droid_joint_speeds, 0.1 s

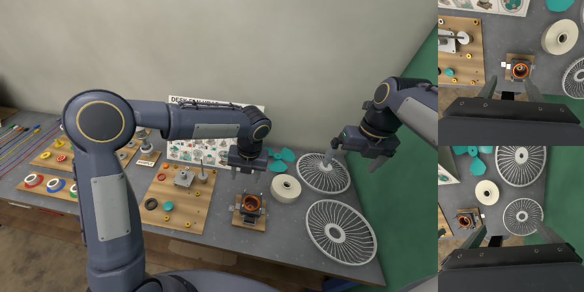R joints -18 17 -20 83 -14 80 1, 465 -281 283, 0 0 -100, -1 -100 0, 110. L joints -14 37 29 93 -34 71 55, 427 4 196, 0 -1 -100, -1 -100 1, 60. Torso joints 516. Base. Camera 52 15 711, 69 14 -71, 19 -98 0

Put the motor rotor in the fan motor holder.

[0.00, 0.00, 0.00, 0.00, 0.00, 0.00, 0.00, 0.00, 0.45, -0.21, -0.07, -0.13, 0.05, 0.11, -0.63, 0.75, 0.000, 0.000, 0.000, 0.00]
